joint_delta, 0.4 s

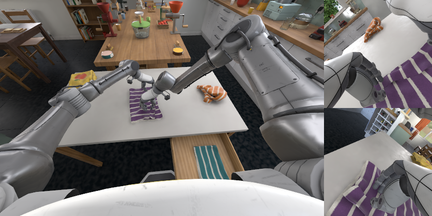R joints 95 32 -128 92 7 15 76, 562 44 844, -1 2 -100, -6 100 2, 19, tips 16 33 134, 25 69 136, 6 67 135, -11 68 131. L joints 61 28 -54 70 90 -62 -45, 725 36 845, 1 -4 -100, -9 100 -4, 19, tips 15 -31 133, 25 -66 135, 6 -68 135, -11 -67 131. Torso joints 724. Base. Camera 131 -6 1414, 60 -5 -80, -9 -100 0

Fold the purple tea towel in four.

R501491495475503521497494t500506498i500495499m501497499r500500500 L494506498522498498510494t501493499i500503500m500503500r500499500 B500500500
